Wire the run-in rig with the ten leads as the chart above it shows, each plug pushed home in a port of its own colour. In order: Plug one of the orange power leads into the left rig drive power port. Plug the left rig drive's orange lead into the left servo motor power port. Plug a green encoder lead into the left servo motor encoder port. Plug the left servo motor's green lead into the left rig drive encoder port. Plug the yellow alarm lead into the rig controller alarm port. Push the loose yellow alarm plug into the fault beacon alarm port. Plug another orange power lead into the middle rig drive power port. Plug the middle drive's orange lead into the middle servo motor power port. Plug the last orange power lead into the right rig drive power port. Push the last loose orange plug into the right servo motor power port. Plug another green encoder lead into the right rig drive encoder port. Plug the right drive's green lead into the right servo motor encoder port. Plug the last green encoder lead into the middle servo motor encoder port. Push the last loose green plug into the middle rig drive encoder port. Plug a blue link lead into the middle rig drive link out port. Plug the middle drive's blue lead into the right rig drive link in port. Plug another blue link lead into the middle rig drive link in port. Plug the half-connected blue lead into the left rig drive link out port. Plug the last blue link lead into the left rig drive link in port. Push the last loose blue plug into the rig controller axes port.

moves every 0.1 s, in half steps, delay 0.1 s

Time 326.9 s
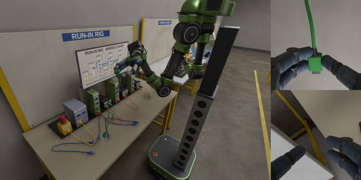C530 R621650631462591518415474454030t500476646i512523646m488523647e644614530 L485563393444535425580500440013t500516644i512487645m488483647e553613454

hold
hold
hold
hold
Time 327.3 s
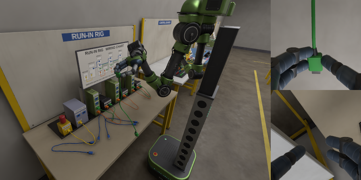C530 R621650631462591518415474454030t500476646i512523646m488523647e644614530 L485563393444535425580500440013t500516644i512487645m488483647e553613454

hold
hold
hold
hold
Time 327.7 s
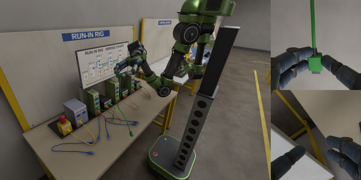C530 R621650631462591518415474454030t500476646i512523646m488523647e644614530 L485563393444535425580500440013t500516644i512487645m488483647e553613454

hold
hold
hold
hold
